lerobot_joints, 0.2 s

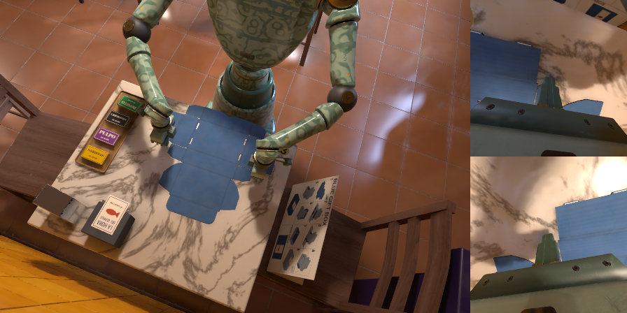R joints 62 27 -74 72 85 -91 -21, 547 -186 773, 7 1 -100, -100 -1 -7, 0. L joints 64 27 -78 71 87 -88 -19, 547 186 771, 7 -1 -100, 100 2 7, 0. Torso joints 328. Base. Camera 979 149 1857, -40 -5 -92, -32 94 8
{"right_j1.pos": 62.1, "right_j2.pos": 27.2, "right_j3.pos": -73.5, "right_j4.pos": 71.7, "right_j5.pos": 85.1, "right_j6.pos": -90.8, "right_j7.pos": -20.6, "right_grip.pos": 0, "left_j1.pos": 64.4, "left_j2.pos": 27.3, "left_j3.pos": -77.8, "left_j4.pos": 70.9, "left_j5.pos": 87.1, "left_j6.pos": -88.3, "left_j7.pos": -18.9, "left_grip.pos": 0, "t1.pos": 327.9, "forward.pos": 0.0, "left.pos": 0.0, "turn_left.pos": 0.0}

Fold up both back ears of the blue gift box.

{"right_j1.pos": 61.1, "right_j2.pos": 26.6, "right_j3.pos": -73.7, "right_j4.pos": 70.2, "right_j5.pos": 83.7, "right_j6.pos": -89.0, "right_j7.pos": -21.8, "right_grip.pos": 0, "left_j1.pos": 63.3, "left_j2.pos": 26.5, "left_j3.pos": -77.9, "left_j4.pos": 69.1, "left_j5.pos": 85.5, "left_j6.pos": -86.4, "left_j7.pos": -20.3, "left_grip.pos": 0, "t1.pos": 327.9, "forward.pos": 0.1, "left.pos": 0.0, "turn_left.pos": 0.0}
